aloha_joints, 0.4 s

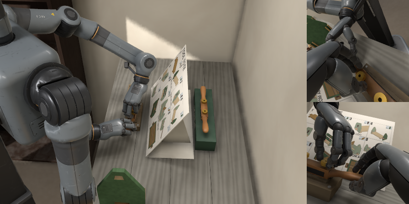R joints -11 12 -61 81 -82 -82 140, 388 -55 65, 69 -7 -72, 51 -66 55, 21, tips 17 28 124, 25 63 125, 6 66 125, -13 41 65. L joints 71 18 -108 47 -46 75 47, 458 -5 82, 0 2 -100, 94 33 0, 31, tips 16 -23 124, 26 -70 125, 6 -70 124, -13 -41 66. Torso joints 802. Base. Camera -188 -747 1063, 53 50 -69, 69 -72 0
[1.246, 0.311, -1.877, 0.820, -0.796, 1.310, 0.821, 0.32, 0.016, -0.023, 0.124, 0.026, -0.070, 0.125, 0.006, -0.070, 0.124, -0.013, -0.041, 0.066, -0.200, 0.214, -1.066, 1.409, -1.433, -1.430, 2.438, 0.21, 0.017, 0.028, 0.124, 0.025, 0.063, 0.125, 0.006, 0.066, 0.125, -0.013, 0.041, 0.065, 0.802, 0.000, 0.000, 0.000]

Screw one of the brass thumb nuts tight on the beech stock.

[1.164, 0.639, -1.810, 1.265, -0.761, 0.705, 1.487, 0.32, 0.016, -0.023, 0.124, 0.026, -0.070, 0.125, 0.006, -0.070, 0.125, -0.013, -0.040, 0.067, -0.200, 0.214, -1.066, 1.409, -1.433, -1.431, 2.439, 0.19, 0.017, 0.030, 0.123, 0.025, 0.063, 0.125, 0.006, 0.065, 0.124, -0.013, 0.041, 0.064, 0.802, 0.000, 0.000, 0.000]
